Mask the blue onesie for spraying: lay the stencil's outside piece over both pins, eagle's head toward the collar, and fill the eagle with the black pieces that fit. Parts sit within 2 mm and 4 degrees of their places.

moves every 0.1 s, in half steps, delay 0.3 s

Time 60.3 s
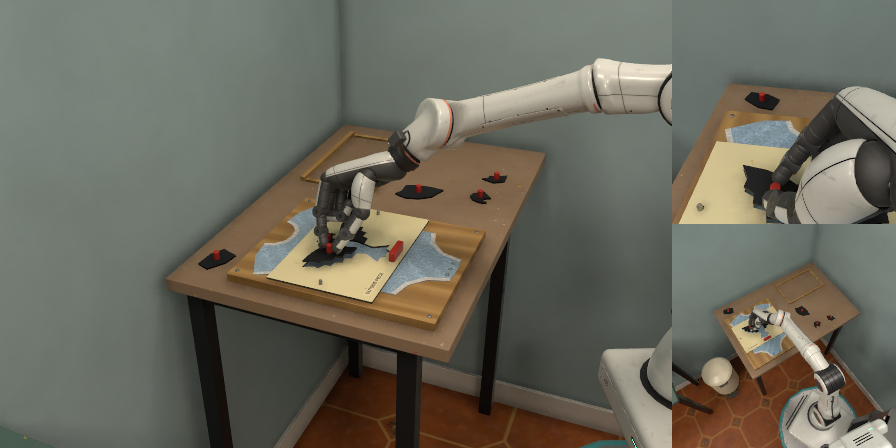C529 R500669543469586459418498557000t523553676i523582678m509563596r486559585l470557578e637589507

R500504500
R500504500500502500500
R500504500
R500502500
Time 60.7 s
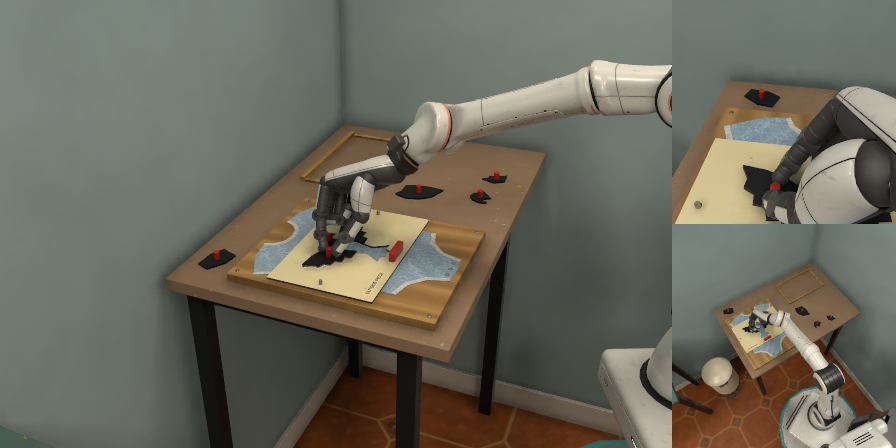C529 R500671543469586459418498557000t523553676i523582678m509563596r486559585l470557578e636589508

R500502500
R500502500
R502502499
R502502499
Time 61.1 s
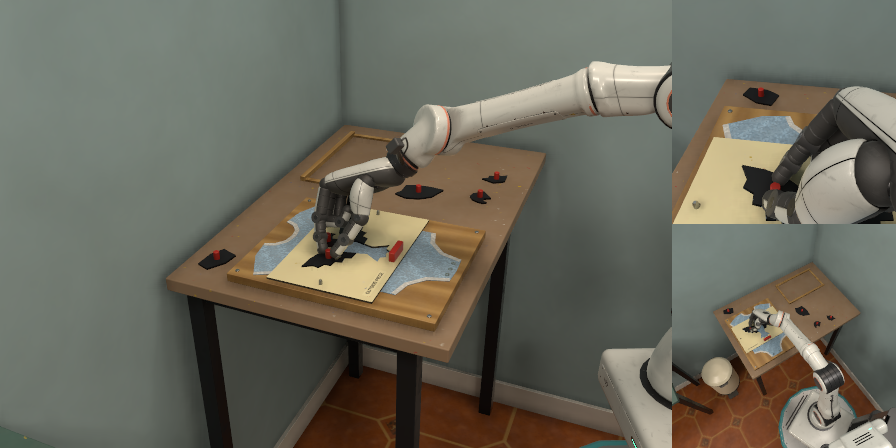C529 R500672544469586459418498558000t523552676i523582678m509563596r486559585l470557578e636589508

R502504499
hold
hold
R502502499t500501500i500499500
R502500499t499500500i500499500
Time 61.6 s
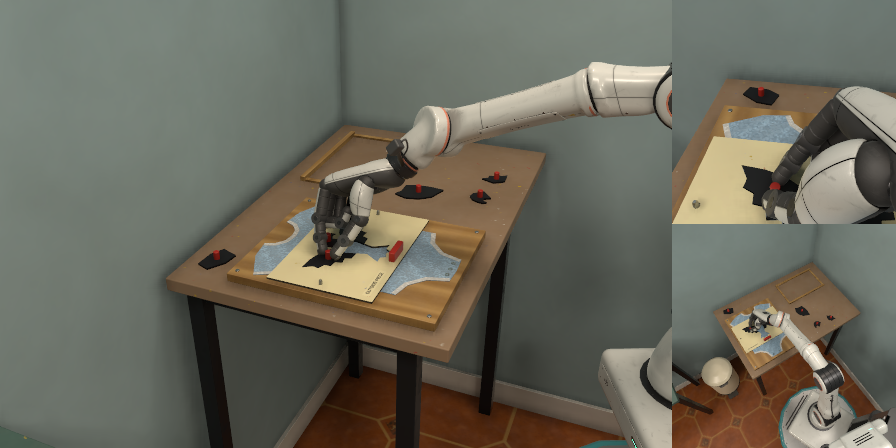C529 R500673544469586459418498558000t523552676i523583678m509563596r486559585l470557578e636589508

Rt500499500i500501500
R502498499t500498500i500502500
R502496499t500497500i500503500
R500494500t500496500i500503500
R500490500t499490500i498509500m500500503r500500503l500500502
R502486499t499487500i499512500r500498504l500498504
R503480501i499510500m500500503r500499506l500499505
R503476501i499506500m500500503r500498504l501499504
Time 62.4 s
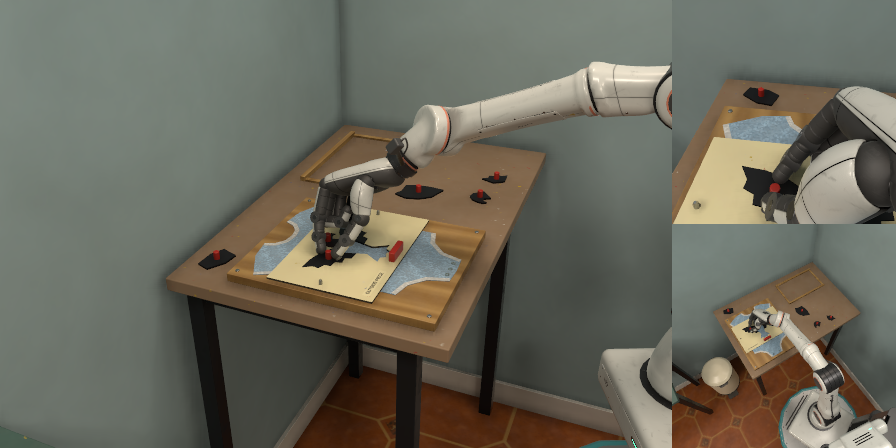C529 R499672543469586459418498558004t523549676i523585678m509563597r486559585l470557578e636589508

R502476499t499497500m500500503r500500503
R502478499m500500503r500500502l501500502
R500486500m500500503
Rr500500501l500500501
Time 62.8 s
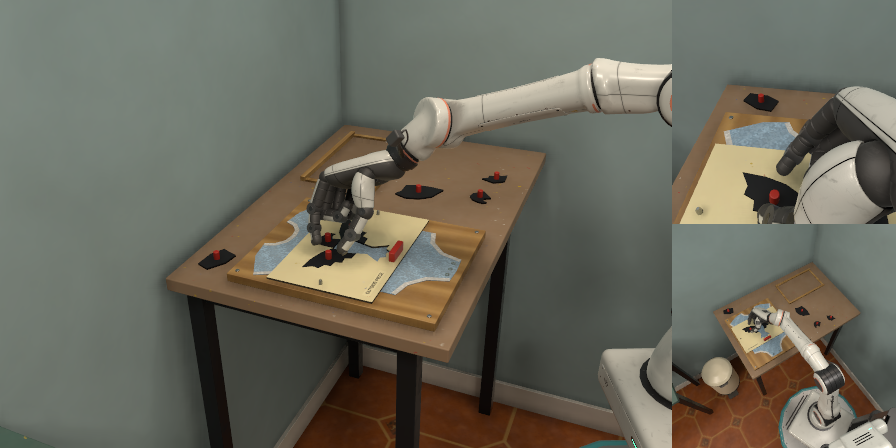C529 R500667543469586459419498558022t522537676i522597678m509563602r486557592l470555583e637589507

Rm500500502r500500501
Rm500499502
R506496501t500502501i500497500
R512484507t500507501i500494500
